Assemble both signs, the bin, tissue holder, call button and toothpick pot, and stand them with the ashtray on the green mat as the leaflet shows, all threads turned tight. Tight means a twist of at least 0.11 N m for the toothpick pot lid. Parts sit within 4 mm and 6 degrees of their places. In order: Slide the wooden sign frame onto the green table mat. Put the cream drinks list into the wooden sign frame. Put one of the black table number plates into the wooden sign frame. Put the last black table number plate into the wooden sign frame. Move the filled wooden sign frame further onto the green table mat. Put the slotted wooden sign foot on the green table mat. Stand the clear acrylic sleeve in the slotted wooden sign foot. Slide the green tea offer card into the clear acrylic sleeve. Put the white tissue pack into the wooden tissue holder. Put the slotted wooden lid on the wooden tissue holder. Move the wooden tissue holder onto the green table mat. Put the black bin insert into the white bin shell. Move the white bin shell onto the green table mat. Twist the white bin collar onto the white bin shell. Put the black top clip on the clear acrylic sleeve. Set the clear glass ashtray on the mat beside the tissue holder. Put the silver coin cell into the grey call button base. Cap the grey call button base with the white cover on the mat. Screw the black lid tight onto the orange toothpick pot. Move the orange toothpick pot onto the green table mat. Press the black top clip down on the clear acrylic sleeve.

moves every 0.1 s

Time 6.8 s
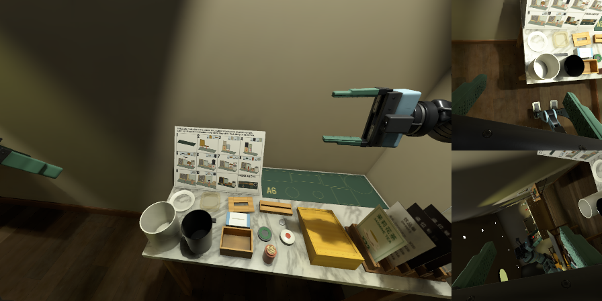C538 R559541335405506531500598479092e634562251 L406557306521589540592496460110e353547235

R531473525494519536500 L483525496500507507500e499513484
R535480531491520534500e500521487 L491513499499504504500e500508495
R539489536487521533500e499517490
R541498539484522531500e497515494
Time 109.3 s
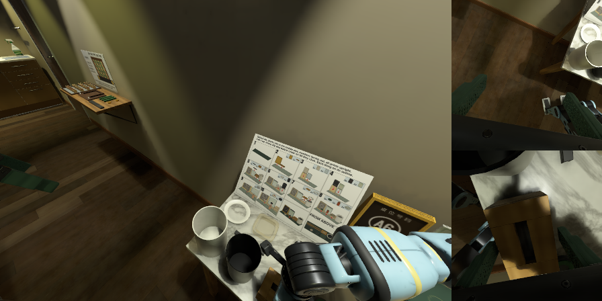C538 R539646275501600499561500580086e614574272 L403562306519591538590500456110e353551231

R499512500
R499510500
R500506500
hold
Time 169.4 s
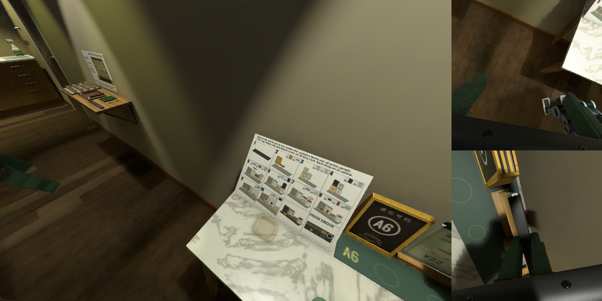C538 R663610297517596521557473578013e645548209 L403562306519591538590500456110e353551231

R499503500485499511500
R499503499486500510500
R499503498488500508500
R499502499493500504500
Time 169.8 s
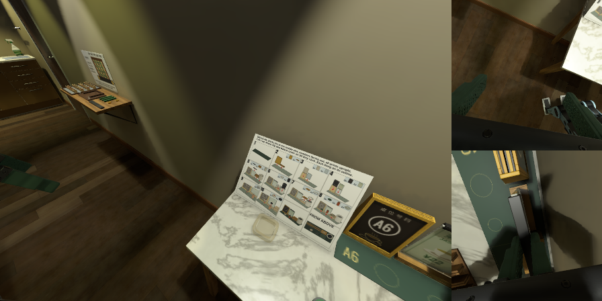C538 R663612296502600500559499581013e645551221 L403562306519591538590500456110e353551231

R500500500498500501500
hold
hold
hold
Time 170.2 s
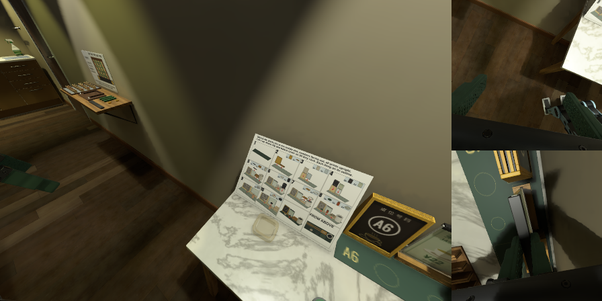C538 R663612296501600499559501581013e644551222 L403562306519591538590500456110e353551231

hold
R500503500
R500505499
R500506500
R500507499
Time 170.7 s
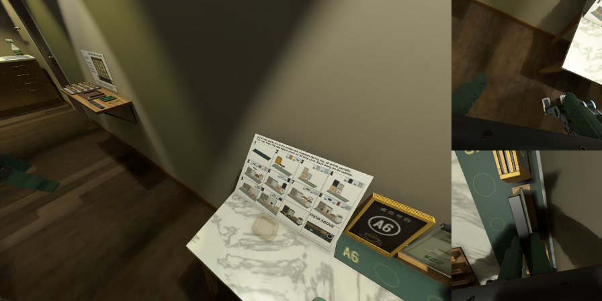C538 R663612296501600499559500581013e645551222 L403562306519591538590500456110e353551231

R500507499
hold
R500504499
R500500499
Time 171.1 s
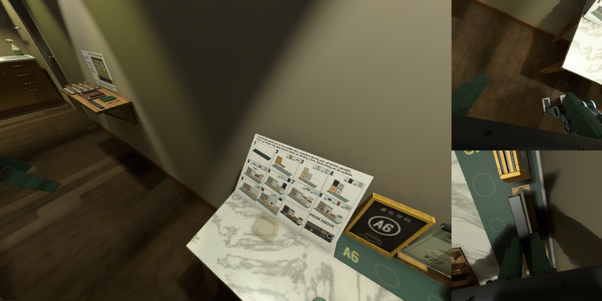C538 R663612296501600500559500581013e645551222 L403562306519591538590500456110e353551231

R500497499
R500495499
R500495500
hold
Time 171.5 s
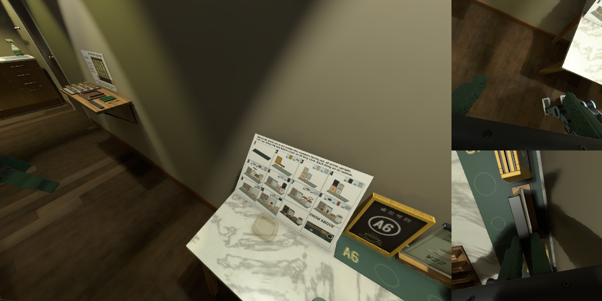C538 R663611296501600499559501581013e644551222 L403562306519591538590500456110e353551231

hold
hold
R500501501
R499503502
R499504501
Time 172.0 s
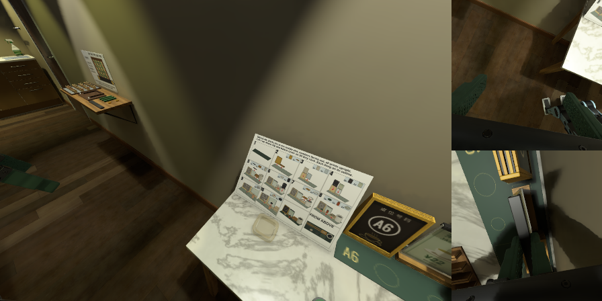C538 R662612297501600498559501581013e644551222 L403562306519591538590500456110e353551231

R500503500500500500515
R500501500500500500511
hold
hold
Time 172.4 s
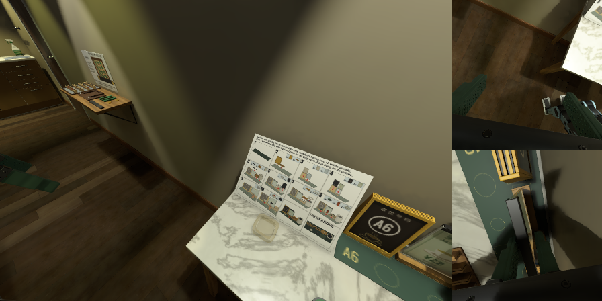C538 R662612297501600498559501581024e644552223 L403562306519591538590500456110e353551231

R500499500
R500489500500501500500
R498477500500502500540
R488470500500506500540
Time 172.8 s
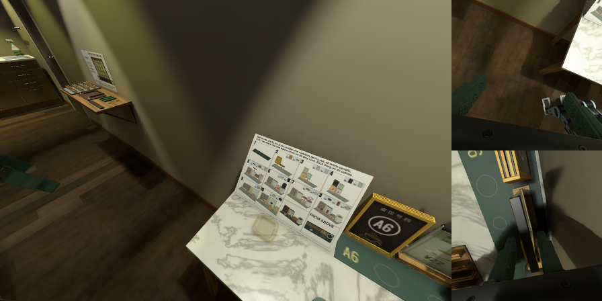C538 R661606297501600498561501579037e644551222 L403562306519591538590500456110e353551231

R476470501500509500540
R462480502500512500540
R451494502500514501540
R446506502500515501528
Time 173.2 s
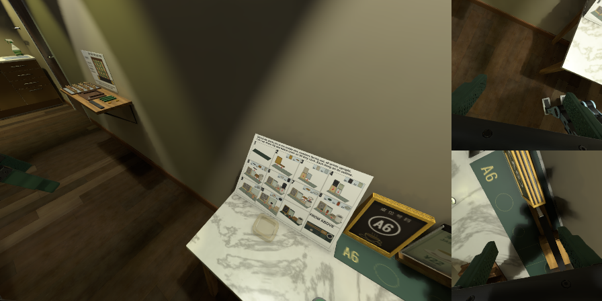C538 R644599297501600499575500567094e645549221 L403562306519591538590500456110e353551231

R446512503500516501500
R446516504500517501500e499502510
R447518504500518501500e498502514
R448518505500518501500
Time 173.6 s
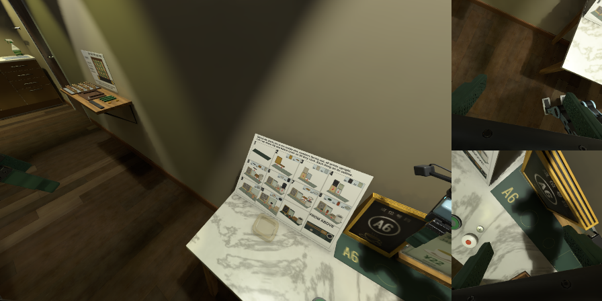C538 R622606299501600499589500546101e644551225 L403562306519591538590500456110e353551231

R448519506499518501500
R448519508500519501500
R449519509500519501500
R450519511500519501500
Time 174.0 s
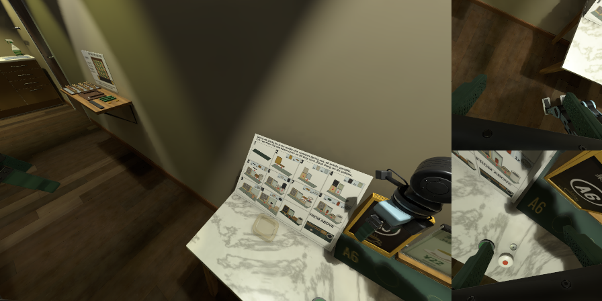C538 R599615302500600499598500519101e641555236 L403562306519591538590500456110e353551231

R450518513500519500500e486512537
R450518515500519500500
R451518517500518501500
R451519518500518501500
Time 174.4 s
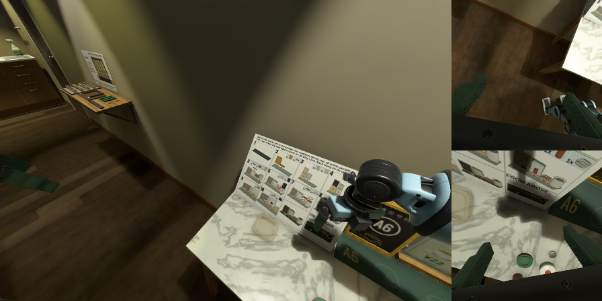C538 R581621308500600499600500495101e634561252 L403562306519591538590500456110e353551231

R452519519500518500500
R453519520500518500500
R453519521501517501500e467515534
R454521521501516501500e464514531
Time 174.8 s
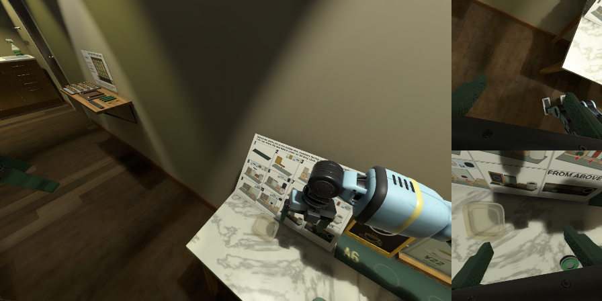C538 R558631317500600499594500466101e620569268 L403562306519591538590500456110e353550231

R455522521501516500500e462516528
R457526519500515500500e461518524
R462530517500513500500
R474529513501510500500
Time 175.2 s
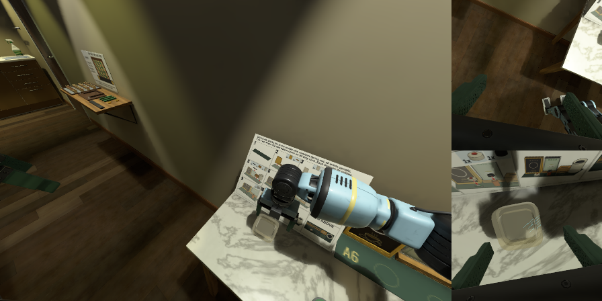C538 R540642325500600499585500448101e603577279 L403562306519591538590500456110e353551231

R486526507501506501500
R495515503501503501500
hold
R500500500500500500500
hold
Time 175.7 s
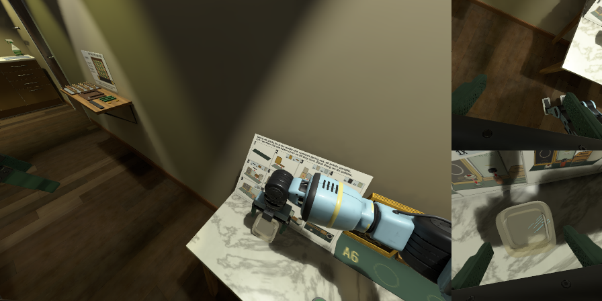C538 R538648326499600500583500444101e598581280 L403562306519591538590500456110e353551231

R500502500
R501511500500499499500
R501521500500498499500
R500524499500498499500
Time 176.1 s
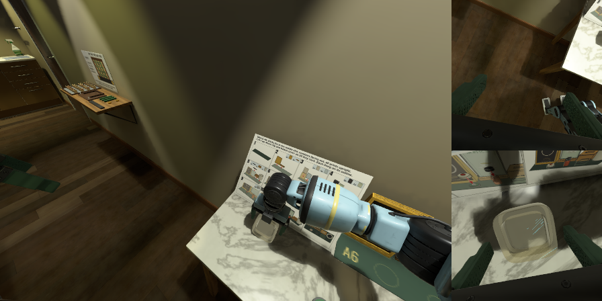C538 R538652326500600499584499445101e597583279 L403562306519591538590500456110e353551231

R499520500
R500511500
hold
hold
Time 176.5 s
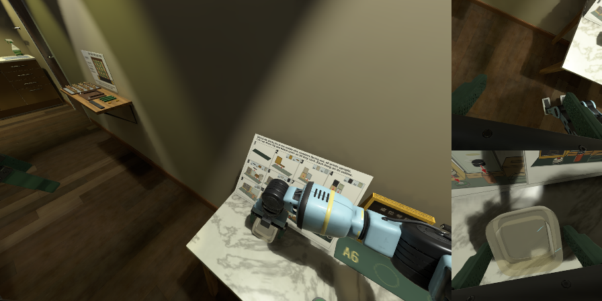C538 R538658326501600499584499446101e596585279 L403562306519591538590500456110e353551231

R500499500500500500460
R500500501500500500460
R500500501500500500460
R500500500500500500460
